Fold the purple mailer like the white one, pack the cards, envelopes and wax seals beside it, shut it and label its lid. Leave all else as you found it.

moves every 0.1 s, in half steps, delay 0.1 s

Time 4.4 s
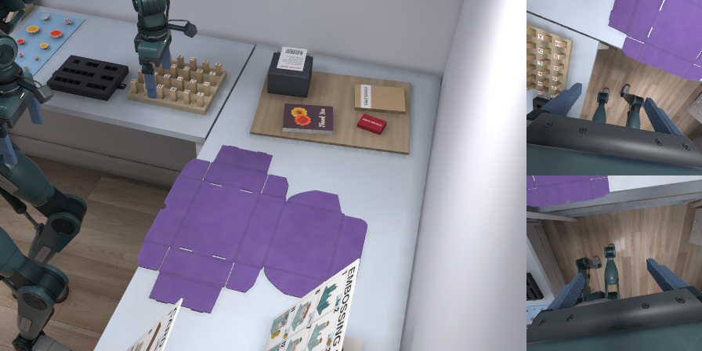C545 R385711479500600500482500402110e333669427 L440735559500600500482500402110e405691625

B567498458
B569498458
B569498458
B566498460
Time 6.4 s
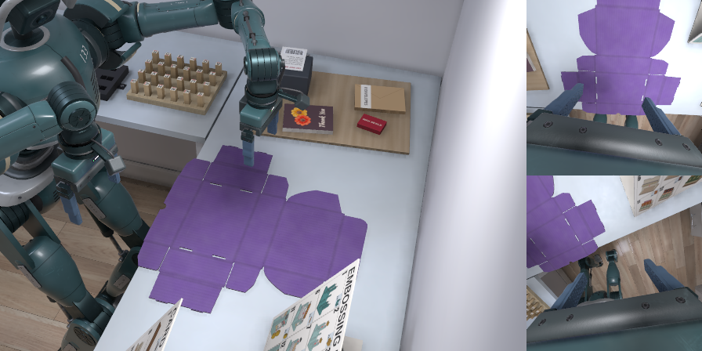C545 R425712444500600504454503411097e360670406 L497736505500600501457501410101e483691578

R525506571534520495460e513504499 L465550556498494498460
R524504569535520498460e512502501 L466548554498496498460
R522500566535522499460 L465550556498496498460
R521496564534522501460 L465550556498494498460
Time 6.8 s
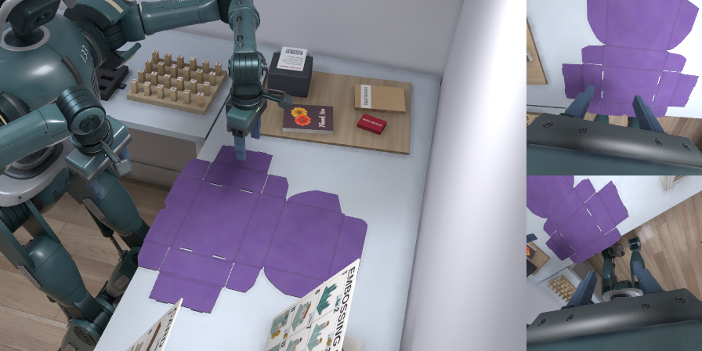C545 R430713458505596527442525422061e363670406 L490747517502600499460500408065e482696592

R521492562534522503460 L463550555500494498460
R520488560534522503460 L464550553500494498460
R518488557534522505466 L466550554498494498462
R517486553533522507500e508504500 L465550556498494498500e477514556
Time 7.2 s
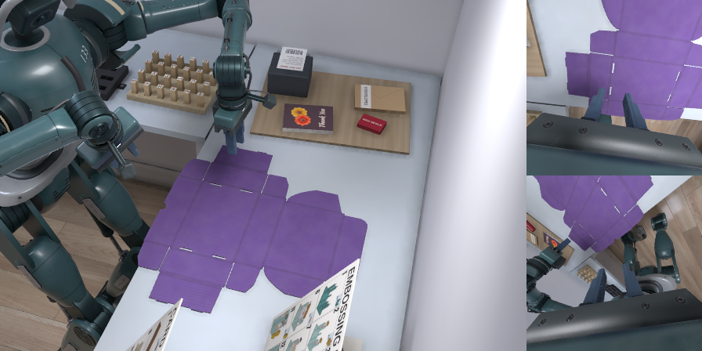C545 R435712471510587548431540440025e366672405 L483757528504600499464500407029e479701604

R518482551533522509500 L465548556498496498500
R518478547533522509500 L466548554498496498500
R517478543532522511500 L466550554500494498500
R518478541532520513500 L466550554501494496500
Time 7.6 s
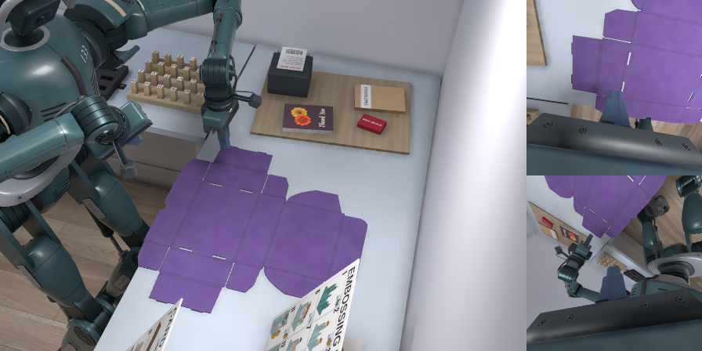C545 R438708482514575565420547463000e368673405 L475767540506600497467500406000e474705616

R518476539532520513500 L463550555499496496500
R519476537532520513500 L463550555498496498500
R517474534532520515500 L466550554498494498500
R518474531531520517500e508504500 L472552543
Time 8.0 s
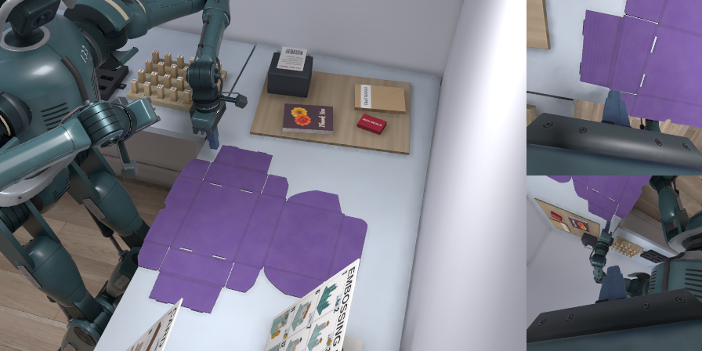C545 R442703490518560578412545486000e371676404 L468777551509600497471500404000e466709627

R521474527531520517500e504502499 L481556531
R520474523529520517500 L490558516500498500500
R520474521531520519500 L496556507
R520472521531520519500 L500540500
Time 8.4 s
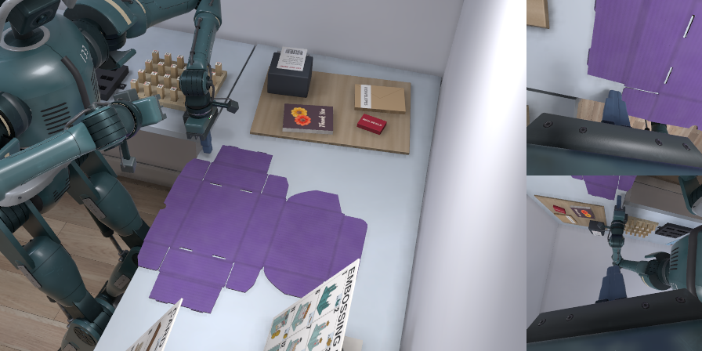C545 R446698496524544586406535508000e373677404 L463789558510599497473500404000e462713632

R518476520529518517500 L500520498
R513484513518510510500 L500514498
hold
hold
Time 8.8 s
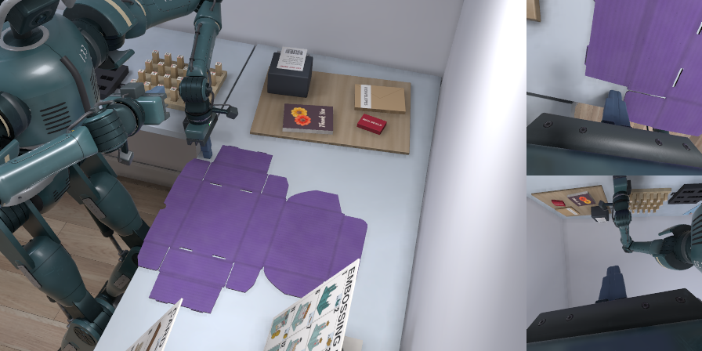C545 R449693500530531591405521524000e374679404 L463793558510599497474500404000e462714631

R502502500500500500500
hold
R504500501502502502500
R508494502507506506500
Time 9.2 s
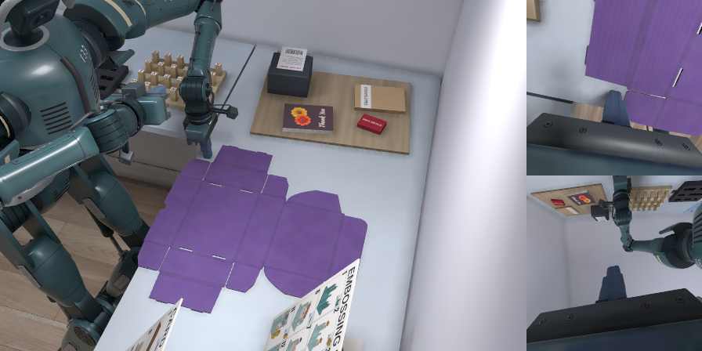C545 R449693500530530591405520524000e375679404 L463793558510599497474500404000e462714631

R516490503514510511500
R523486505521514517500
R532482505527520524500
R538478504536524532500
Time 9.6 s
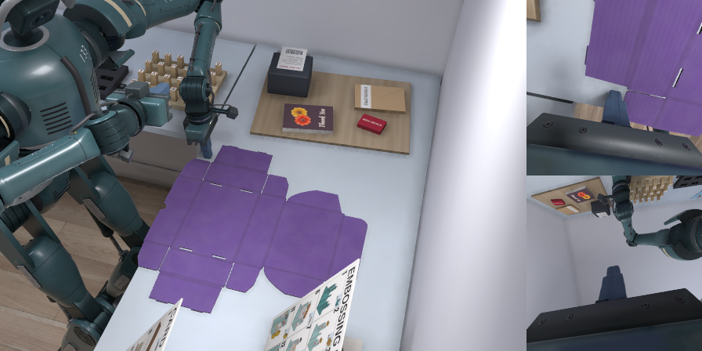C545 R452691501534524591406511532000e375680404 L463793558510599497474500404000e462714631

R545478500543528538500e517530496
R555478494550532544500e520538494
R563482485558536552500
R567490476565540557500
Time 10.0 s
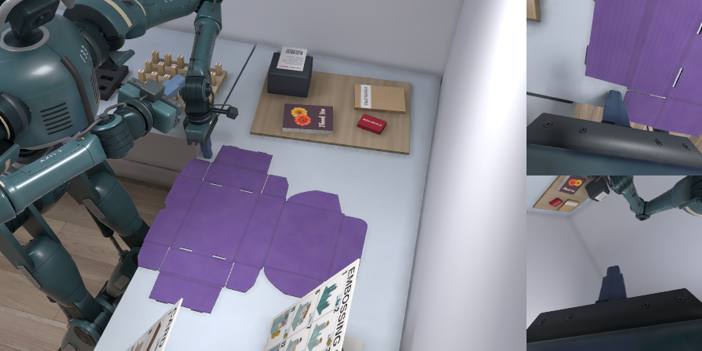C545 R461687501547508588416475548000e379685403 L463793558510599497474500404000e462714631

R569502464570542564500
R569516454573544567500
R570534444578546572500e519554498
R565556436584548576500e520554502
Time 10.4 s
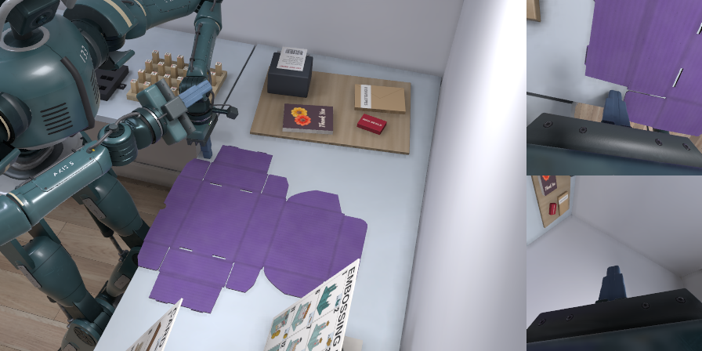C545 R474686494571495571454422541000e383694402 L463793558510599497474500404000e462714631

R556576430585550578500e518556504
R544596430585552578500
R526616428585556580500
R507630432581558579500
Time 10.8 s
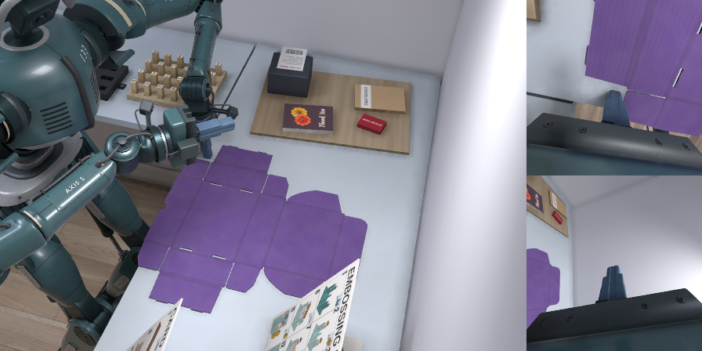C545 R486701480591507541512401490000e386706403 L463793558510599497474500404000e462714631

R487638440575560578500e503560507
R466642450569562577500e502562509
R446642457563564575500e501560513
R430634466554564571500e494556509
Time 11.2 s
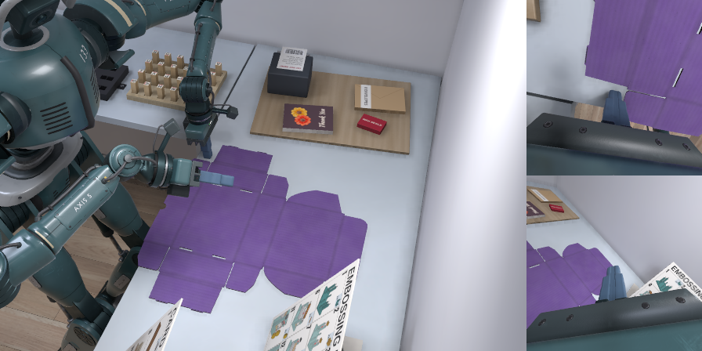C545 R483729468589544515541441430000e387719404 L463793558510599497474500404000e462714631

R418622474545562567500e495554513
R410608480537558565500e493550513
R405594485529554562500e491546512
R406578488523550556500e489542512
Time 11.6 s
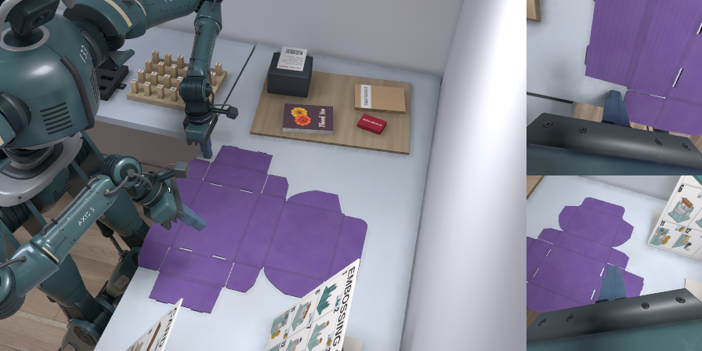C545 R467754462562579502520487403000e385730406 L463793558510599497474500404000e462714631

R410564491516544550500e489538512
R418548492509538543500e490532510
R428536494506532538500e492528510
R440526495503526531500e494522509
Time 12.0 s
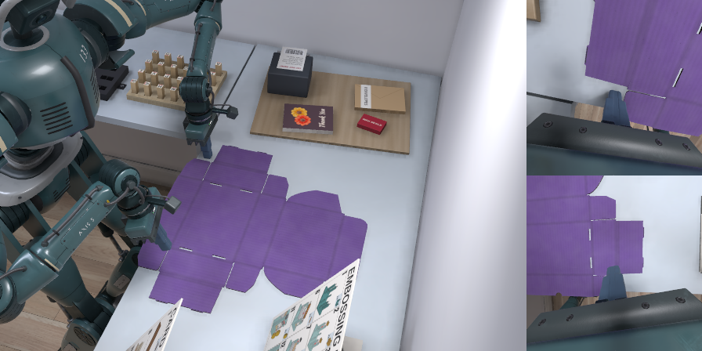C545 R448768460530595499489502401000e382738409 L463793558510599497474500404000e462714631

R454520496501518525500e494518507
R468514497500512516500e497512505
R484506499500508510500e499508504
R494502499
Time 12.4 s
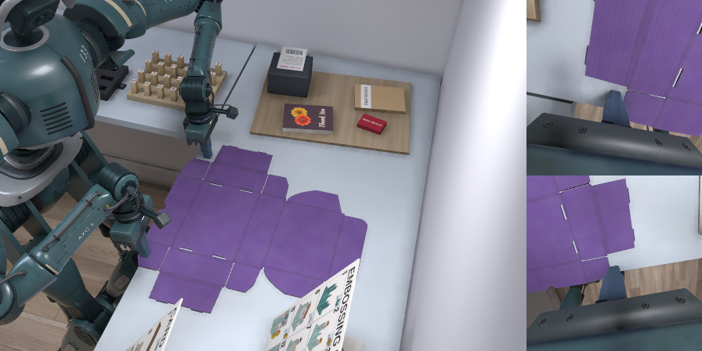C545 R437772459512599497475501403000e381742410 L463793558510599497474500404000e462714631

hold
hold
R500532500e490492492 L498510500
R498562502e480496489 L496506499
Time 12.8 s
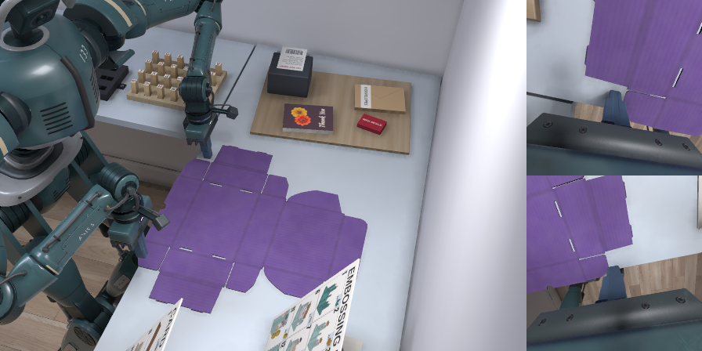C545 R436773459510599497473500404000e381742410 L463793558510599497473500404000e462714631

R496570501
R497564503
R500560502
R502554502
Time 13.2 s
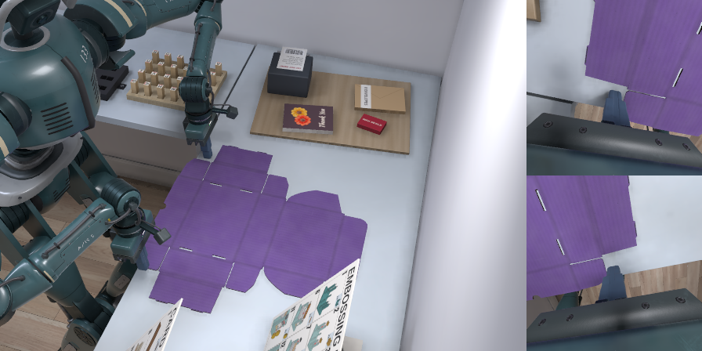C545 R435786460510599497473500404000e377744410 L463793558510599497474500404000e462714631

R500538500
R500524500
hold
R500516500
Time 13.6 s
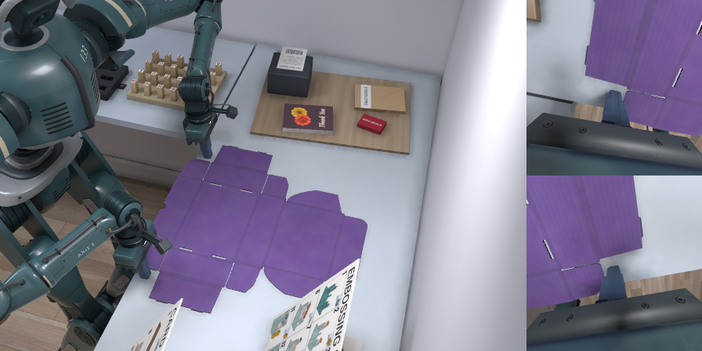C545 R435792460510599497473500404000e375746411 L463793558511599497474500404000e462714631

hold
hold
R507510508 L493504492
R511504517 L491502484
R514502519 L490502481
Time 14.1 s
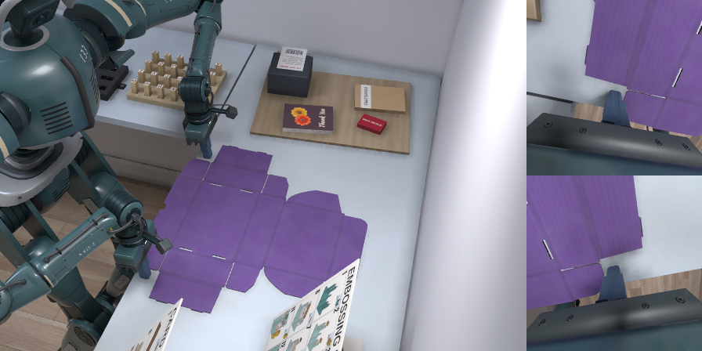C545 R436792460509599496473499404000e376746411 L463793558511599497474500404000e462714631

R511500517 L495500487
R506496510 L498494491
R505490503 L502490492
R521490498 L521488488
